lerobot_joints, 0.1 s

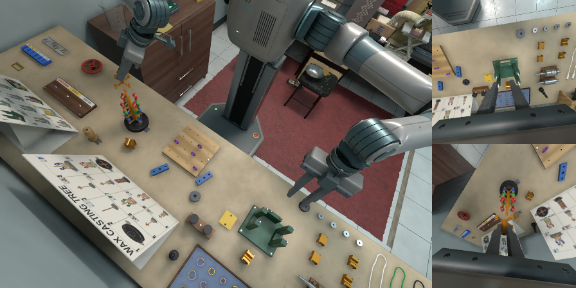R joints 111 33 -102 114 -97 103 -51, 618 -228 1141, 30 -41 -86, 79 61 -1, 15. L joints 107 70 -96 108 -91 86 -142, 606 456 1119, 26 0 -97, 0 100 0, 35. Torso joints 759. Base. Camera 906 287 1696, -44 -18 -88, -58 81 12
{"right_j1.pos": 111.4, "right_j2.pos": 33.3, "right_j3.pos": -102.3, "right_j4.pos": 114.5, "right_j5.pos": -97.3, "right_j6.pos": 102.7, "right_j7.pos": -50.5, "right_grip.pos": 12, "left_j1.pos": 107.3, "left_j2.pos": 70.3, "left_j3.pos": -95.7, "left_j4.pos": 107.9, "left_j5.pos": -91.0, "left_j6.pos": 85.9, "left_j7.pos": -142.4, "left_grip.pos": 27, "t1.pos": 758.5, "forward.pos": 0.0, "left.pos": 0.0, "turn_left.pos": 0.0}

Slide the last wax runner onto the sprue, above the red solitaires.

{"right_j1.pos": 112.3, "right_j2.pos": 32.1, "right_j3.pos": -105.6, "right_j4.pos": 113.3, "right_j5.pos": -97.0, "right_j6.pos": 100.3, "right_j7.pos": -47.9, "right_grip.pos": 0, "left_j1.pos": 107.3, "left_j2.pos": 70.2, "left_j3.pos": -95.7, "left_j4.pos": 108.0, "left_j5.pos": -91.0, "left_j6.pos": 85.9, "left_j7.pos": -142.4, "left_grip.pos": 27, "t1.pos": 758.9, "forward.pos": 0.0, "left.pos": -0.1, "turn_left.pos": 0.0}
